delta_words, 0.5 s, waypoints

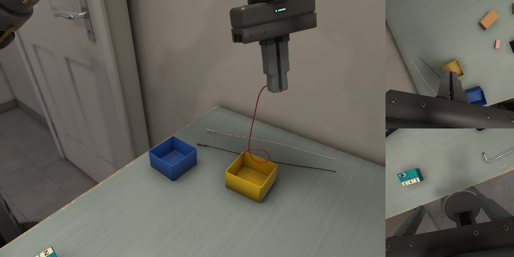R -382 302 209, 0 100 0, -77 0 -64, 110. L 126 189 400, 16 97 -19, -96 10 -26, 4. Camera 431, -2 56 83, 100 4 0

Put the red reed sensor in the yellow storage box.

R right 0 L left 20 down 139 near 23 tipnear 2 cw 31 tipright 2 close 4
